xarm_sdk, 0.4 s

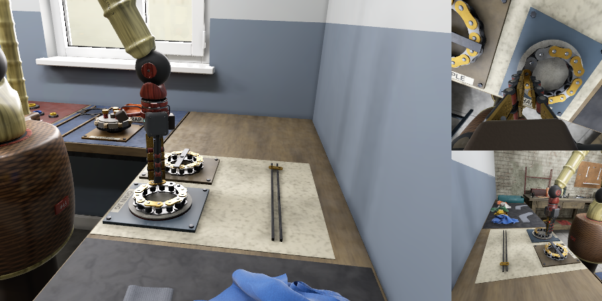R 461 43 864, 0 0 -100, 46 -89 0, 11. Base. Camera 749 -735 1261, -13 92 -37, 99 15 4
arm.set_servo_cartesian([461.4, 43.5, 864.1, 179.9, 0.3, 27.6])
arm.set_gripper_position(70)
base.move(0.0, 0.0, 0.0)

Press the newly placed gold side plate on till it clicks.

arm.set_servo_cartesian([460.4, 42.5, 855.1, 180.0, 0.4, 27.6])
base.move(-0.1, 0.0, 0.0)
